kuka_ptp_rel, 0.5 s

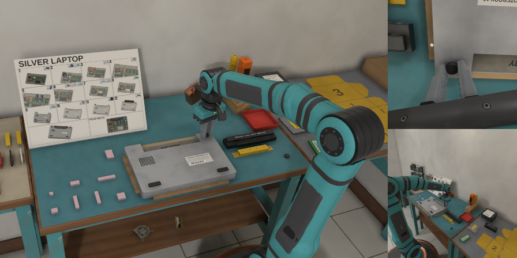R joints -1 -10 122 0 68 -6, 528 9 47, 0 0 -100, -13 99 0, 18. Camera -431 733 994, 65 -45 -62, -50 -86 11

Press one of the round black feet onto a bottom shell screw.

PTP_REL {A1 0.41, A2 -0.23, A3 0.19, A4 0.00, A5 0.03, A6 -0.41}
GRIP(6.8)
